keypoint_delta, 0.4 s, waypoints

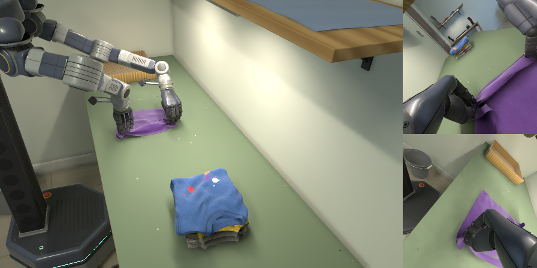R -329 757 1139, 6 98 -20, -25 21 94, 0, tips 14 39 125, 23 50 126, 4 50 125, -13 47 122, -28 48 109. L -131 758 1224, 7 98 -20, -33 21 92, 0, tips 15 -32 124, 21 -46 124, 4 -45 125, -13 -47 122, -28 -49 109. Base. Camera 1563, 1 56 83, 100 -1 0

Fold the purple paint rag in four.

R500500500t502520493i498489496m501495498r500501500l500501500 L499500501498501505501500497t501485496i499507497m501503498r500500500l500499500 B500500500
